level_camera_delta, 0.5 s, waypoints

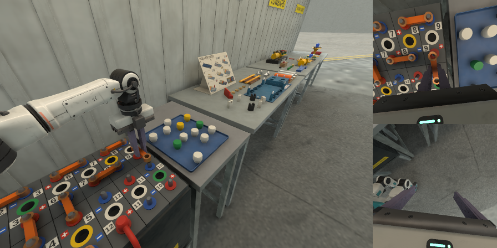R 492 256 210, 0 100 0, 99 0 13, 128. L -170 386 411, 0 100 -1, 68 1 73, 17. Base. Camera 464, 0 54 84, 100 0 0

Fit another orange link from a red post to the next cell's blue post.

R500500500 L503507502501500500483 B500500500
